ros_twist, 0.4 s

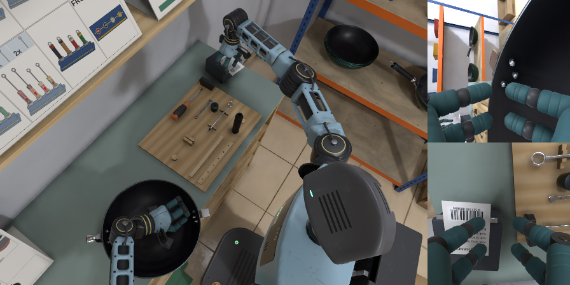R 518 -575 129, 0 0 -100, 24 97 0, 30, tips 19 -23 131, 19 23 131, -19 23 131, -19 -23 131. L 368 20 97, -54 -73 -42, 10 44 -89, 12, tips 19 14 109, 19 -14 109, -19 -14 110, -19 14 109. Base. Camera 249 255 1090, 14 -45 -88, -89 -45 9

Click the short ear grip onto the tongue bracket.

right_twist: {linear: {x: 0.001, y: 0.000, z: 0.000}, angular: {x: 0.00, y: 0.00, z: 0.00}}
right_gripper: {position: 0.030}
right_thumb: {thumb_x: 0.000, thumb_y: 0.000, thumb_z: 0.000}
right_index: {index_x: 0.000, index_y: 0.000, index_z: 0.000}
right_middle: {middle_x: 0.000, middle_y: 0.000, middle_z: 0.000}
right_ring: {ring_x: 0.000, ring_y: 0.000, ring_z: 0.000}
left_twist: {linear: {x: 0.003, y: -0.048, z: 0.000}, angular: {x: 0.01, y: -0.01, z: -0.13}}
left_gripper: {position: 0.012}
left_thumb: {thumb_x: 0.000, thumb_y: 0.000, thumb_z: 0.000}
left_index: {index_x: 0.000, index_y: 0.000, index_z: 0.000}
left_middle: {middle_x: 0.000, middle_y: 0.000, middle_z: 0.000}
left_ring: {ring_x: 0.000, ring_y: 0.000, ring_z: 0.000}
cmd_vel: {linear: {x: -0.002, y: 0.004}, angular: {z: 0.129}}
